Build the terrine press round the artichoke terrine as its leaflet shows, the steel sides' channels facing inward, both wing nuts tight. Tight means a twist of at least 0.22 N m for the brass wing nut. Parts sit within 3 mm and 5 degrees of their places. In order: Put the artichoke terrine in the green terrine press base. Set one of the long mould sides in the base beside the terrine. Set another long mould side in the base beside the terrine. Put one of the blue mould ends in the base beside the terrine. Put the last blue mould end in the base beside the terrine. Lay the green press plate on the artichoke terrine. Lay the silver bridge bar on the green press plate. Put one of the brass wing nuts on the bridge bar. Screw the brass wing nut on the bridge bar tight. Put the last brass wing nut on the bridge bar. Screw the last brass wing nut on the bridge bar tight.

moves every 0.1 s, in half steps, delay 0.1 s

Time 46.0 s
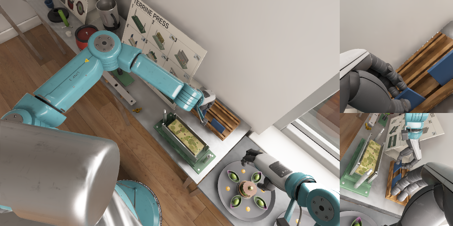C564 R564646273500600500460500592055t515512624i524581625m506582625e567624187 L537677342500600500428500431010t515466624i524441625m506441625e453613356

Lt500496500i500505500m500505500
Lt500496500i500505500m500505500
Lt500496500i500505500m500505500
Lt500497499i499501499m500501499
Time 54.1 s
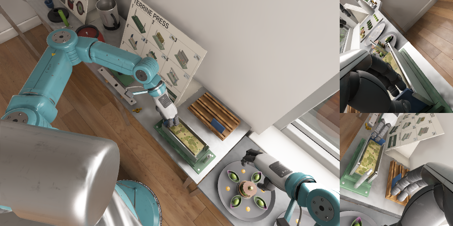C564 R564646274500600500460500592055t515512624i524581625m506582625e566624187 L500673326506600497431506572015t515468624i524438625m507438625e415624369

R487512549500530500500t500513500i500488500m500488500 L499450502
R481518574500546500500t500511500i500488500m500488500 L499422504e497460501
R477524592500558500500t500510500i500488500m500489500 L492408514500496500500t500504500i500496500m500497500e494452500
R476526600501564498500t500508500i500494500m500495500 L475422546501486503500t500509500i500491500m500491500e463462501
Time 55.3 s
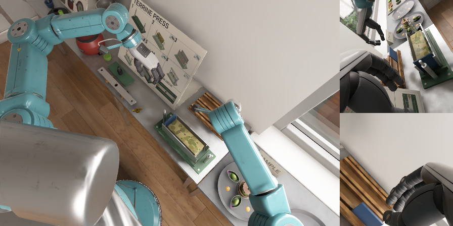C564 R550662325500600499567501574005t516538622i523558624m506558624e562627238 L482647359500600499411500547040t515481624i524426625m507426625e393613367

R497548512 L498498506
R500526500502502501500 L500500500500500500500
Rt500499501
R500502500500500500500
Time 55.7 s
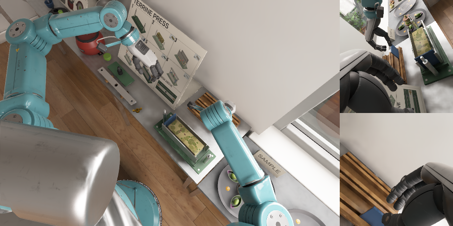C564 R550670328500600500573500569016t515532624i524563625m506562625e559632243 L481646360500600500411500545040t515481624i524426625m507426625e392613367

hold
R500504500
R498516499500498500500e501500498
R498530499500496500500
R498534499
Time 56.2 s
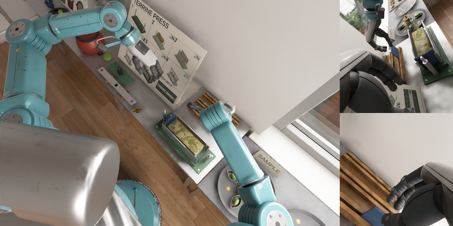C564 R549672328500600500572500569016t515531625i524563625m506562625e559632243 L481646360500600500411500545040t515481624i524426625m507426625e392613367

R499530497499498497500
R500518500
R500506500500498500500
R500500500
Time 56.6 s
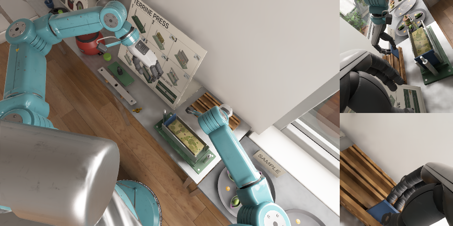C564 R549678328501600499571500571016t515531625i524563625m506562625e559634242 L481646360500600500411500545040t515481624i524426625m507426625e392613367

Rt500503500i500498501m500498501
Rt500506500i500496501m500496501
Ri500495500m500495500
Rt500505500i500493500m500494500
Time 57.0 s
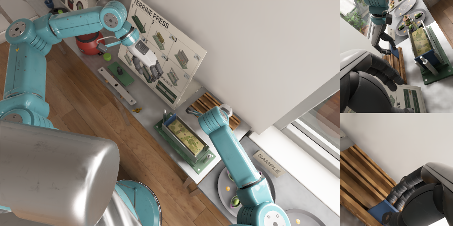C564 R549678328501600500570500571012t515534625i524561626m506560626e559634242 L481646360500600500411500545040t515481624i524426625m507426625e392613367

Rt500505500i500493500m500494500
Rt500505500i500493500m500495500
Rt500503499i500497499m500499499
Rt501508497i499496498m500497498
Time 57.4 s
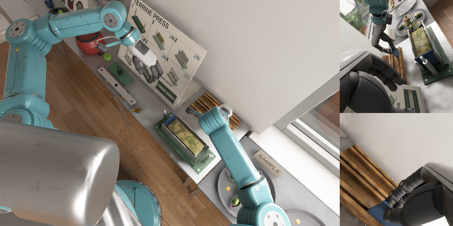C564 R549677328501600500570500571002t515538625i524555627m506554626e559634242 L481646360500600500411500545040t515481624i524426625m507426625e392613367

Rt501513495i498494497m500495497
Rt501515494i498495497
Ri499496497
hold
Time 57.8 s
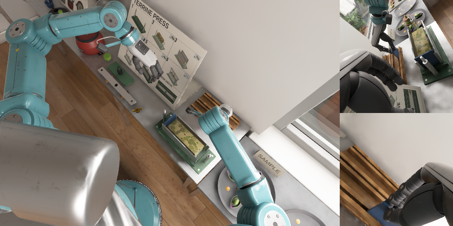C564 R549678328501600500571500571000t515538625i523552626m507553625e559634242 L481646360500600500411500545040t515481624i524426625m507426625e392613367

Ri499495497
hold
hold
R500474500
R498446499500498500500
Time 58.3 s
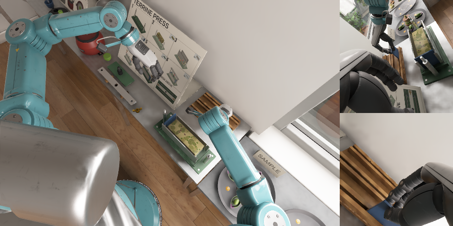C564 R549678328501600500570500571000t515539624i524554626m507554625e559634242 L481646360500600500411500545040t515481624i524426625m507426625e392613367

R495418496500486500500
R491406490500470500500
R485412483500454500500e521454469
R479430477499442502500t502512496i498493497m499494497
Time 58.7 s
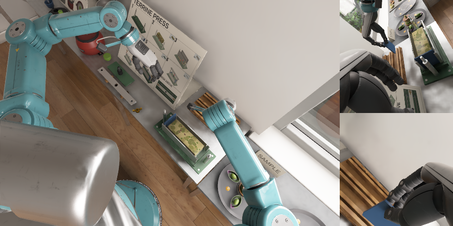C564 R548662327501600500563500578000t515540624i524554626m507554625e561628241 L481646360500600500411500545040t515481624i524426625m507426625e392613367

R476452469501438503500
R475470460502436501500
R472486450502436501500
R473496444501436503500
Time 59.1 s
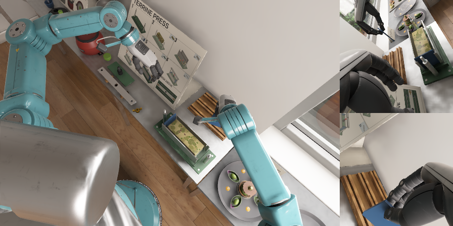C564 R543651321500600501524499597000t515540624i524554625m507554625e565624232 L481646360500600500411500545040t515481624i524426625m507426625e392614367

R472502441501436503500
R472504441502438501500
R471506443502438501500
R471504443499436502500
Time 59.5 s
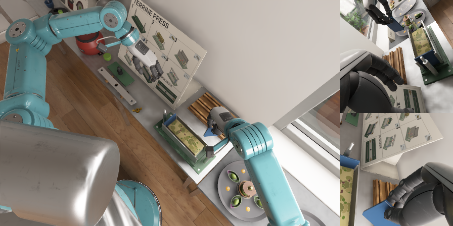C564 R538651309500600503478497598000t515540624i524554625m507554625e568627220 L481646360500600500411500545040t515481624i524426625m507426625e392613367

R472506446499438502500
R475512449501446503500e501510477
R482522465499462502500
R490530481499480502500
